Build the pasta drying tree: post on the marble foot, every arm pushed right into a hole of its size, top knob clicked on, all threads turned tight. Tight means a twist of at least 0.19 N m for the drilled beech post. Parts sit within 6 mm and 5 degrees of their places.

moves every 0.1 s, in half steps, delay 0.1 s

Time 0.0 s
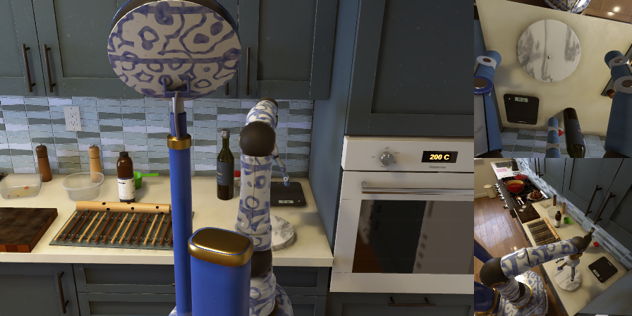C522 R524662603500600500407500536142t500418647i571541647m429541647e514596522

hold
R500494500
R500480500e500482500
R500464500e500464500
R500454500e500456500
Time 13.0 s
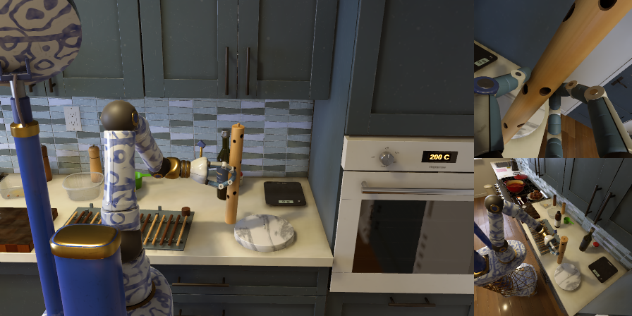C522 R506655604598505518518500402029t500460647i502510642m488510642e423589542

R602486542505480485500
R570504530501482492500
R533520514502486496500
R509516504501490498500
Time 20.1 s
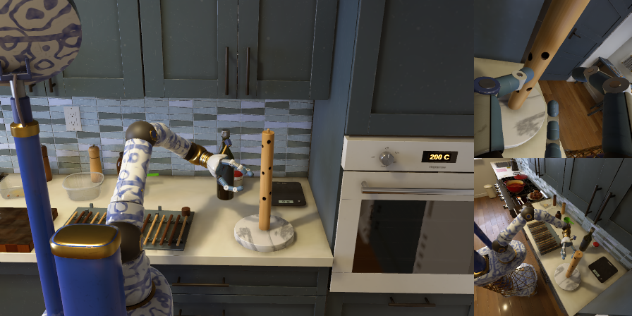C522 R503668612579529446443501418052t500466647i530517647m470517647e427613577

R394546493558534547500t500512500i489494500m511494500
R394560489560538543500t500502499i497498499m503498499
R397570486561542540500t500506498i492495497m508496497
R398574484560544537500t500504500i497498500m503498500
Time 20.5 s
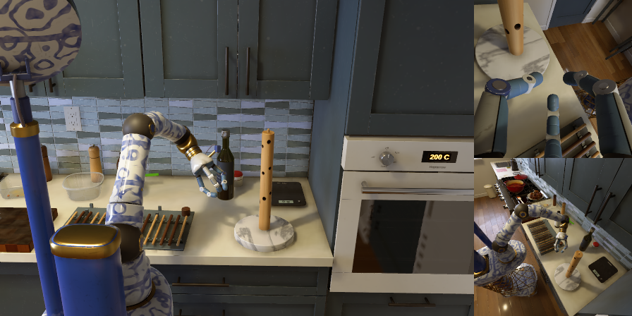C522 R479682610549572451422512439033t500475646i521512646m479512646e427604568

R398576480561546535500t500502500i497498499m503498499
R398576478560550533500t500504499i493496498m506496498
R399574476558552532500t500499501i501501501m499501501
R402570475554552530500t500503499i497498499m503499499
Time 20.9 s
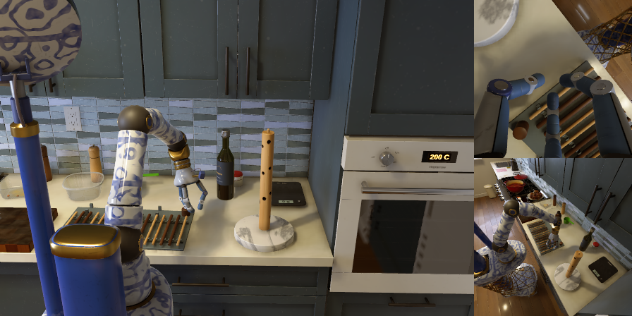C522 R457699606517596476404511475021t500480645i515509645m484509645e427595554

R415552476546546524500t500499501i503502502m498501502
R435534478535538520500t500501500i498499500m501499500
R462518488520522513500t500504499i493496498m506496498
R485506495t500501500i499500500m501500500
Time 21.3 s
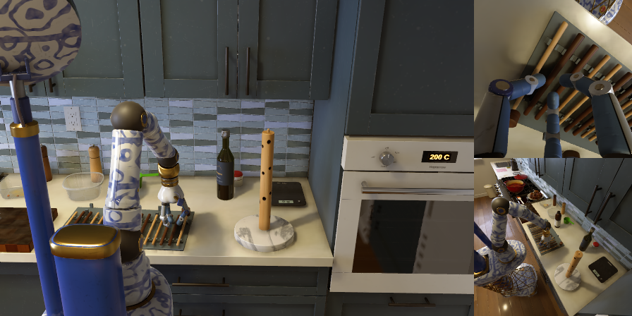C522 R442707602501600499400501503020t500480646i514508646m485509645e427590543

R496502498503502503500t500499501i503502501m497502501
hold
hold
hold
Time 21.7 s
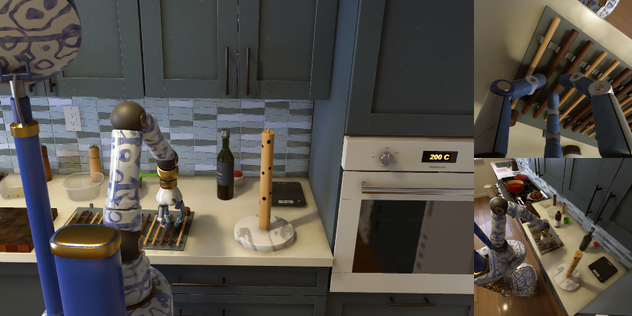C522 R442707602500600500400500504024t500480647i517510646m482510646e427589543

R502520520
R506540537i501500500
R505542535
R500530520
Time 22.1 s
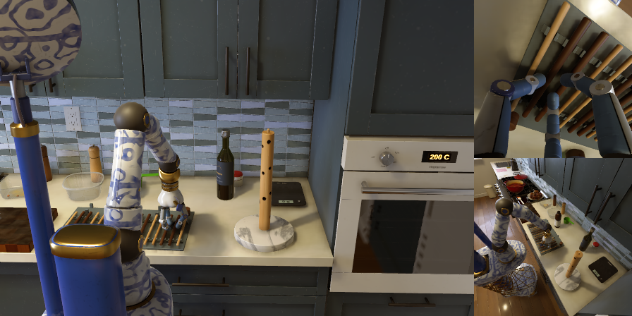C522 R443714608500600500400500504025t500480647i518510646m482511646e428593551

R499516506
R499508502t500503500i498499500m501499500
R500504500t500505500i496498500m503498500
Rt500505500
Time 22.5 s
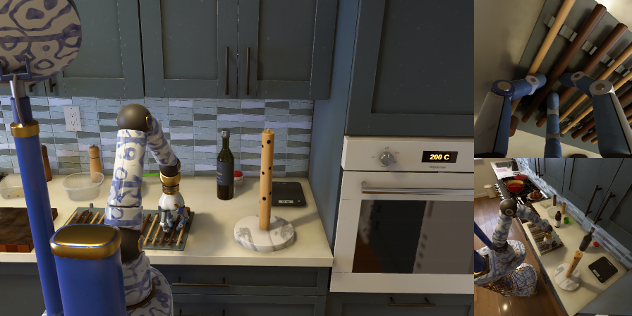C522 R442716609500600500400500504022t500482647i516509646m483509646e428594553

Ri496498500m504498500
Rt500500499i496497500m504498500
Ri496497500
Ri495497499m504498500
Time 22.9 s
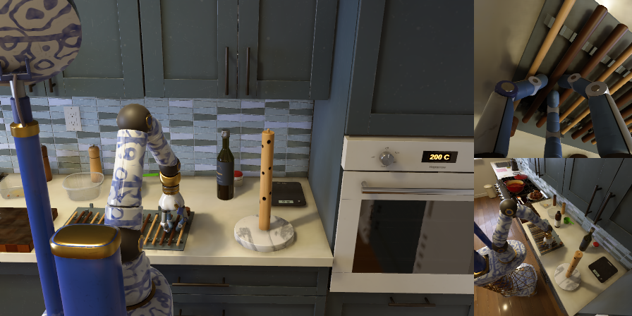C522 R442716609500600500400500504016t500482647i512508647m487508646e428594553

Ri495497500m504498500
Ri495496500m504497500
Rt500501500i495496500m504497500
Ri494495499m505497500
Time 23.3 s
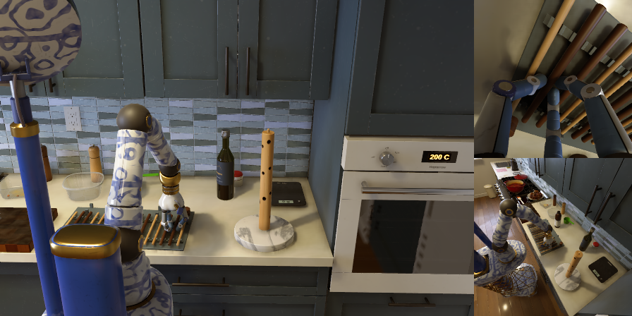C522 R442716609500600500400500504011t500481647i508506648m490506647e428594553

Rt500502499i497497497m502498498
Rt500506497i494494495m505496496
Rt500507497i494494495m505495496
Ri493494495m506496496
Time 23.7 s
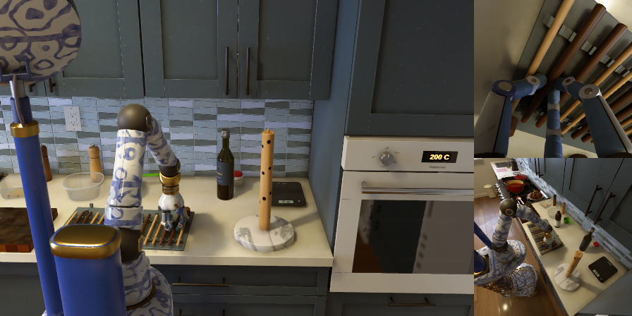C522 R442716609500600500400500504008t500482646i506505647m492505646e428594553

R500494500i493494496
R500484500
R501470498m505496497
R501454498
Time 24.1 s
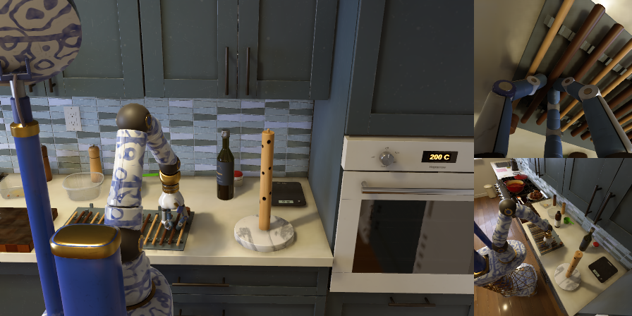C522 R442713609500600500400500504007t500482647i505505647m493505646e428593551

R504436495499502497500
R516426489497506497500
R542436473498508495500
R569452456498510495500
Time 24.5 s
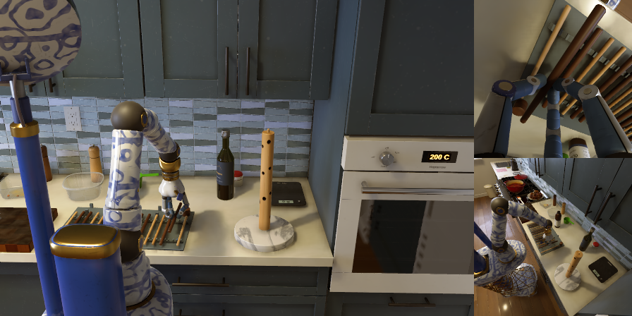C522 R447699606502600500400502508007t500481647i505505647m493505646e427589541

R591462441499512493500
R602468435498514490500
R606470431496514489500
R606470431496516489500
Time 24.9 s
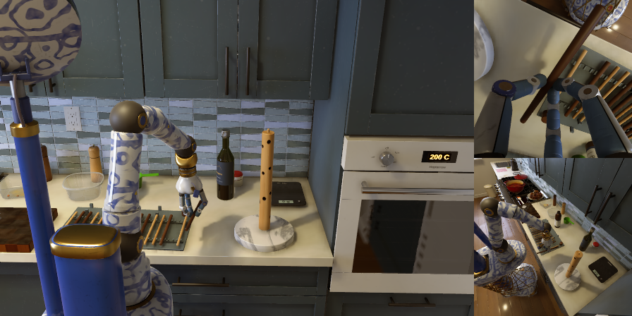C522 R468691593508600498402508517007t500481647i505505646m493505646e430586531

R606470431497516488500
R606470431497516488500
R606470431496514489500
R608470433498512490500
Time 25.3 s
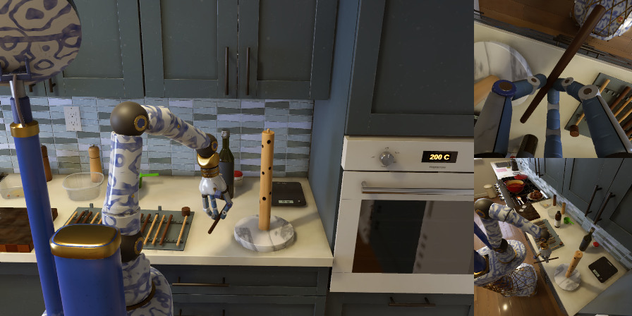C522 R490685578515599495405515528007t500481647i505505646m493505646e432585527

R601472439497510492500
R591478450498506495500
R575490483498504495500
R554502511
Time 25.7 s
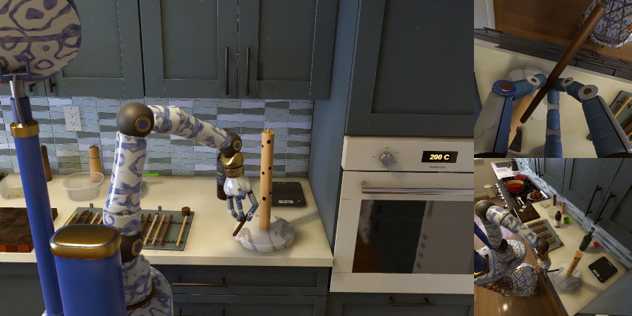C522 R510680568518598494407519533007t500481647i505505646m493505646e436587529

R530506517499500497500
R511502509
R502500501
hold
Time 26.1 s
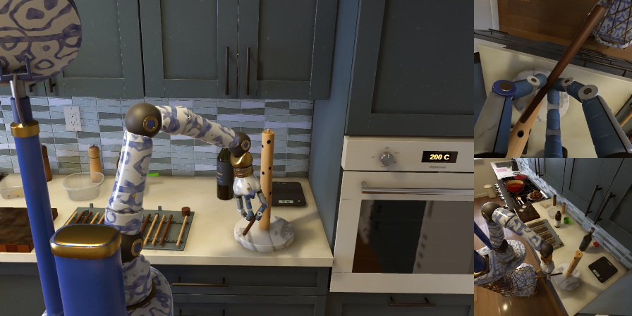C522 R514681570519598493407520532007t500481647i505505646m493505646e439588533

hold
hold
R506494527500492500500
R511492550498484499500
R511494544
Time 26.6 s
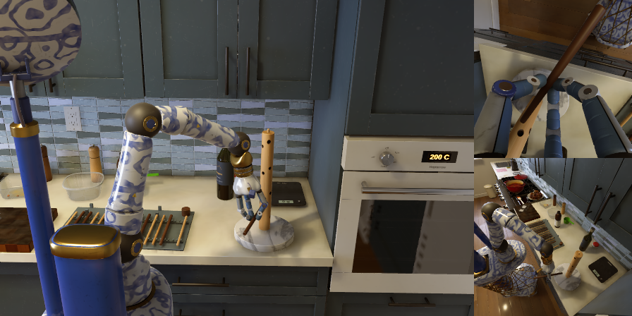C522 R515680574519598494406520529007t500481647i505505646m493505646e440589536

R506498522500496500500
R504500511
R503504508
R503504508
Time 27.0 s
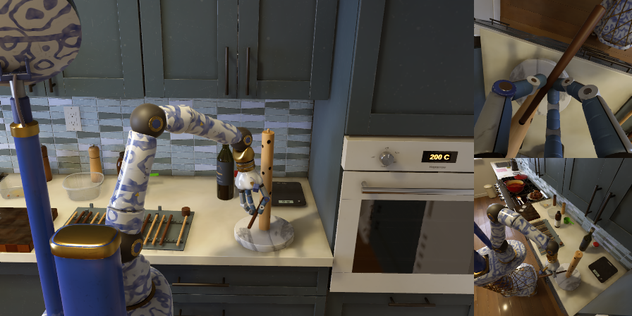C522 R516680579519598494405520525007t500481647i505505646m493505646e441590538

R501502507
R500502504
R502502505
hold
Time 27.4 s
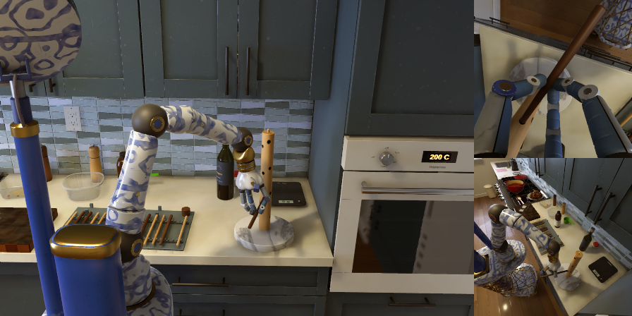C522 R516681580519598494405520525007t500481647i505505646m493505646e442590539

R499500502
hold
hold
R502502501
